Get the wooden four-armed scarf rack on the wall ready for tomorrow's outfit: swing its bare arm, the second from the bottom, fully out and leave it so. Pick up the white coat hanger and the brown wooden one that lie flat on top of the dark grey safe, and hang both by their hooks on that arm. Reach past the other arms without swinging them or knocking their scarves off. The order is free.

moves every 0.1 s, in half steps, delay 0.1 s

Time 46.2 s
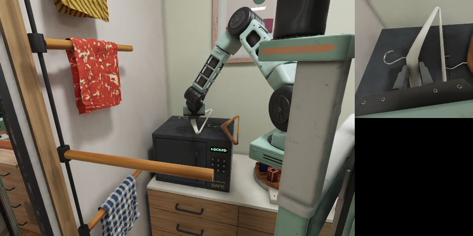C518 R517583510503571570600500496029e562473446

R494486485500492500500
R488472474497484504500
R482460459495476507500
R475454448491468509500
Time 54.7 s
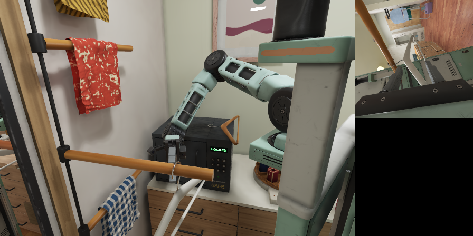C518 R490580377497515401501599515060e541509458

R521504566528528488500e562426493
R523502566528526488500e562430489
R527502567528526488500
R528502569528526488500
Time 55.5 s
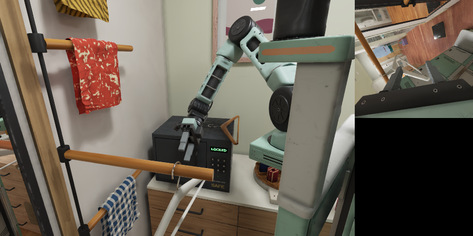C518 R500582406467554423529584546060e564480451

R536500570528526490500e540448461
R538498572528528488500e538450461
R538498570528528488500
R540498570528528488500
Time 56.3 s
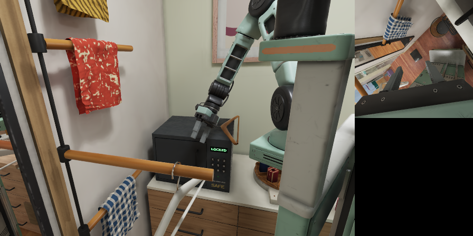C518 R516581436456583465561556557060e576459434

R546494571528528490500
R546494571528528490500
R547492569528528488500
R549490570526528488500
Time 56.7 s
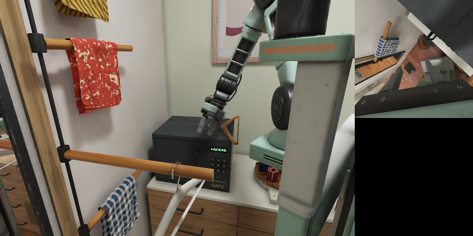C518 R525580451458590491575540552060e579454427

R549490568528528488500
R551490568528528490500
R551490564528528490500
R551492564528528490500
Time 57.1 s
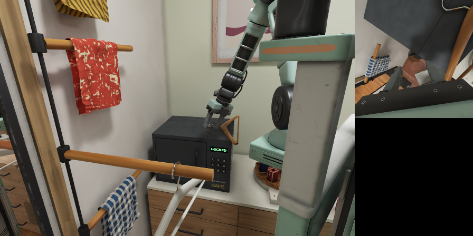C518 R535579466465592516587525542060e580451422

R550492560528528490500
R550494558528530490500e518506505
R549494554527530492500e517508509
R545496551527528492500e518512517
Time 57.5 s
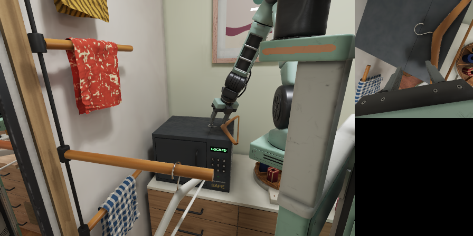C518 R544578477476590536595514529060e584451422

R546498547529528492500
R543502541529528492500
R538504534527528492500
R531504527525526494500
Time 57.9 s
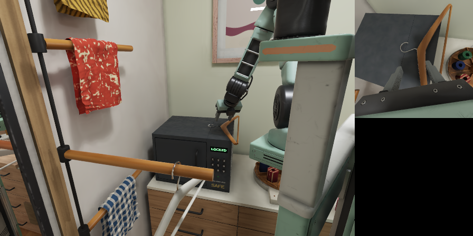C518 R554578489492580559600504509060e588454426

R522504517521520495500
R515502508517514496500
R508500503510508497500
hold
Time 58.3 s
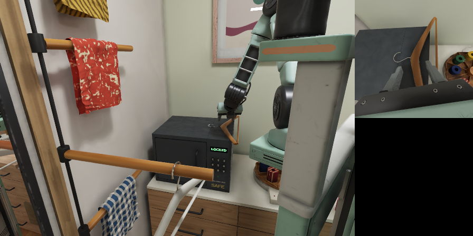C518 R558579492502571570600500496060e588459433

hold
hold
R501522506
R502544514
R501554518
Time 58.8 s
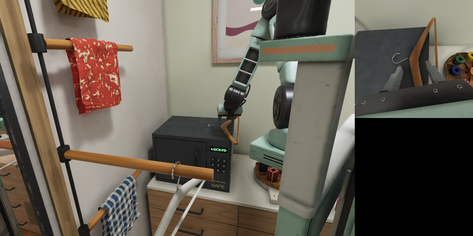C518 R559582494503571571600500496060e588461435

R499548518
R500540512
R501528510
R501512504
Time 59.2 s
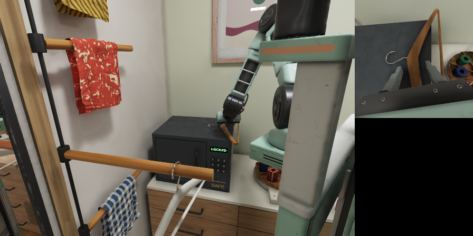C518 R559592497503571570600500496060e590471444

R500504500
hold
R499498496500500500493
hold
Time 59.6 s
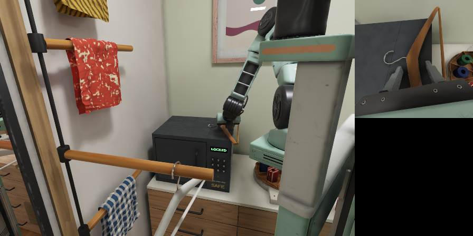C518 R559593498503571571600500496060e590474446

hold
R500496498500500500493
hold
R500498498500500500493
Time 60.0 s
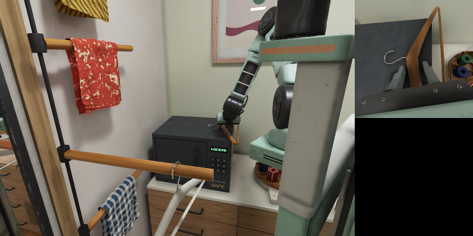C518 R559593498503571570600500496046e590473446

hold
R501498496500500500493
hold
R499496496502500500493
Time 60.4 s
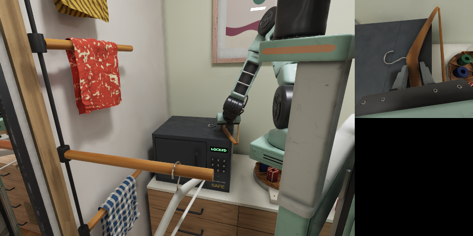C518 R559593498503571570600500496032e590473446

R498498498
R500498498500500500493
R500494498
R499476494
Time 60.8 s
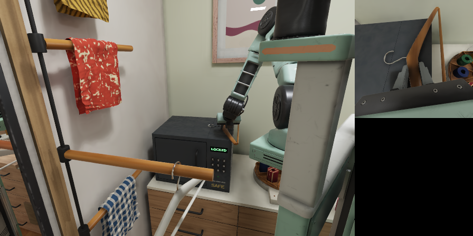C518 R559593498503571570600500496029e590473446

R495456489
R496448487
R495452489
R499470492
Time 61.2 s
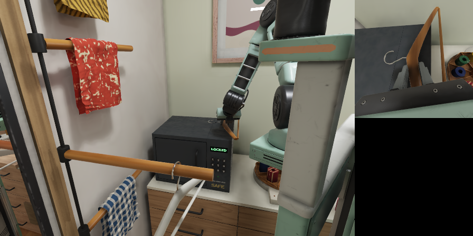C518 R558585497503571570600501496029e589467441

hold
hold
R498498498502500498500
hold
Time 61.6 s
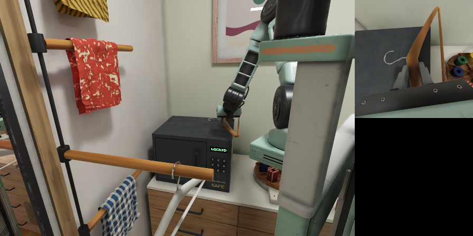C518 R558583496503571570600500496029e589464438

hold
R492484489496494501500
R481470481492484503500
R468456473490476503500
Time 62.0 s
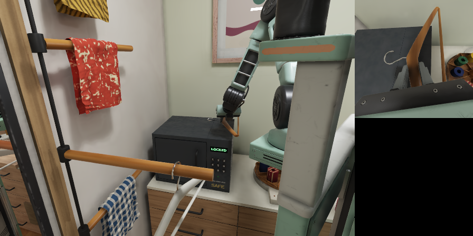C518 R557581495501572569600501498029e588463437

R458450466485470504500
R451448461483466506500
R445446458483464506500
R442450455483466506500
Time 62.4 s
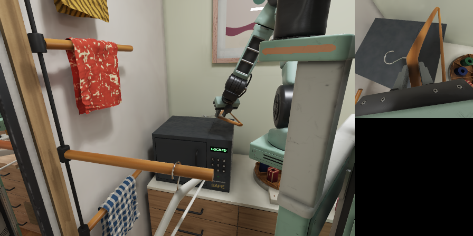C518 R549572488484579559598505520029e588453424

R440452453483466508500
R440454451483466508500
R440454451483466508500
R439456447482466510500
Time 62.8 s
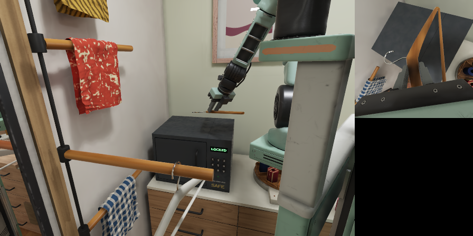C518 R536563479468584543590513542029e585446412

R440460443480466509500
R442462441480466509500
R442464439480466509500e508498489
R446468438480466511500e512502500
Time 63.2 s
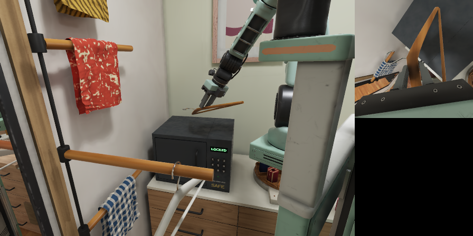C518 R524555468455586522577525559029e584443405

R450474438480468511500e509504505
R451478436480468509500e506506513
R453482435478468509500e507508521
R457486431478468509500
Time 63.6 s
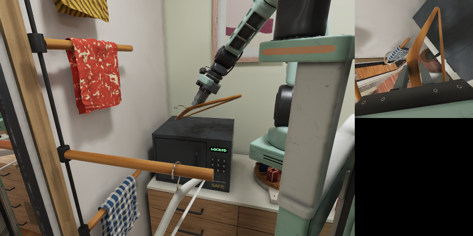C518 R514550455447585498559539570029e586444406

R459490431477470509500
R461494432477470509500
R465498432477470509500
R469502433477470509500
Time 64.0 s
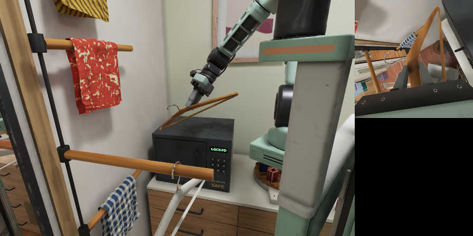C518 R506548441445579472541554574029e587446412

R472506431475470506500e501536563
R473510433473470506500
R475512434473470506500
R477516434475472504500
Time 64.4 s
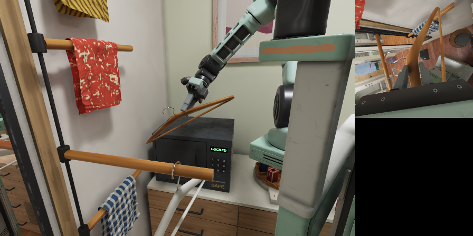C518 R501550428450569447522569569029e587453425

R479518432473472504500
R481520435473472504500
R483520437473472504500e470568570
R483522435473472502500
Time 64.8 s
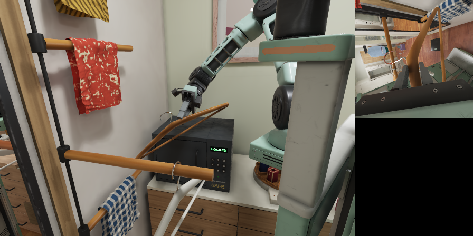C518 R497554415462555426507582557029e581464438

R485522435471472502500
R485522435471472504500
R489522438473472504500
R489524438473472502500
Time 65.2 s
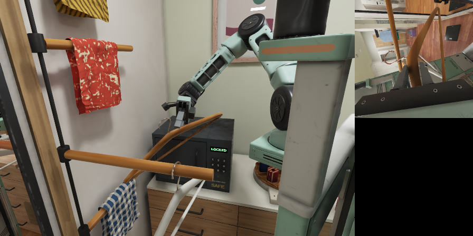C518 R494559402478538410496592540029e572478451

R489522438473472502500
R489520438473474502500
R491520438471474502500e436588525
R490518440471472502500e433592519
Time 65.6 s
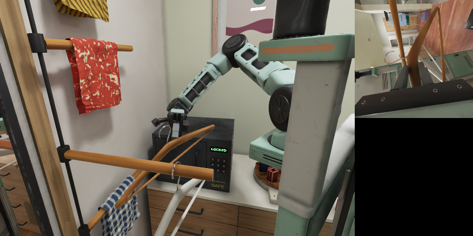C518 R492564390496519402489597520029e559494458

R490516440471472502500e432590510
R491514438473472502500
R492512440473474502500
R492510442473474502500
